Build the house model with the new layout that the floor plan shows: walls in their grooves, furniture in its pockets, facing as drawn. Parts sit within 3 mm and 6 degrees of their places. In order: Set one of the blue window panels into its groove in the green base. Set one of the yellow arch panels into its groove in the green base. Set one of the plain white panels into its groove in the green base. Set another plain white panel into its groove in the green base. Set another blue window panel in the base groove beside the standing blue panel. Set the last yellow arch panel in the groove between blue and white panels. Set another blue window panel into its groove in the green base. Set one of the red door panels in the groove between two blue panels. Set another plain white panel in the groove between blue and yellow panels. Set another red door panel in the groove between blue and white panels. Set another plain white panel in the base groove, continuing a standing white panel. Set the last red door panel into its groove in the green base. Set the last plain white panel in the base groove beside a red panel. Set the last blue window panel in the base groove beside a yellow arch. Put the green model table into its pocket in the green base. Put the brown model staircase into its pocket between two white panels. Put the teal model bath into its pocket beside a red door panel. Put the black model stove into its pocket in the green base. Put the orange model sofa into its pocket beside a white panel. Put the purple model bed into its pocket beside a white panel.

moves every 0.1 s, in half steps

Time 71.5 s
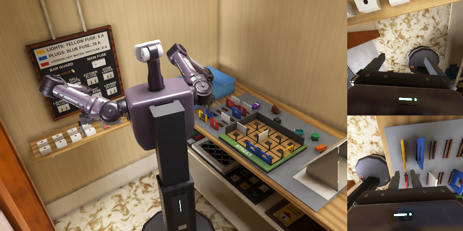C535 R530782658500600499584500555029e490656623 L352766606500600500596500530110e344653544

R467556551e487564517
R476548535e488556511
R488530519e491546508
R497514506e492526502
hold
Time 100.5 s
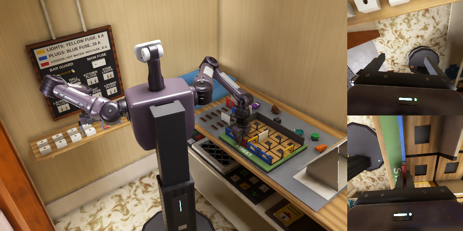C535 R575790586500600500583500555005e534682633 L352766606500600500596500530110e344653545

hold
hold
R499498498
R499500498500500500524
hold
hold
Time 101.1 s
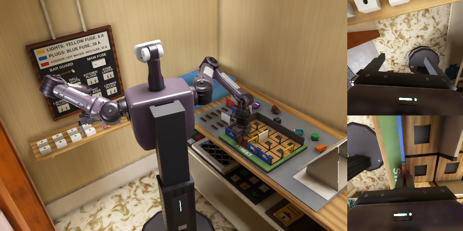C535 R575790586500600500583500555005e534682633 L352766606500600500596500530110e344653544

hold
hold
hold
R501496497
R501488497
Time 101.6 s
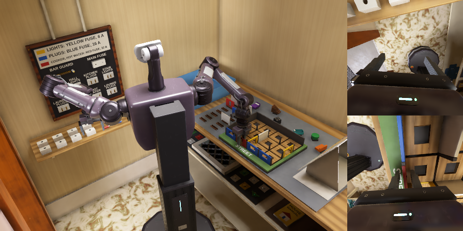C535 R575790586500600500583500555029e534682633 L352766606500600500596500530110e344653544

R500474500
R498448508
R496428521
R490434547e439446503
R484454572e426450499
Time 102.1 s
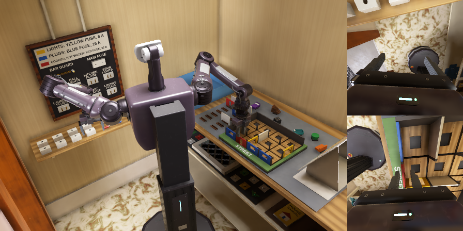C535 R574776592500600500583500555029e525673633 L353766605500600500596500530110e344653545

R483476586
R482492593
R483500595
R482500596
R482498596
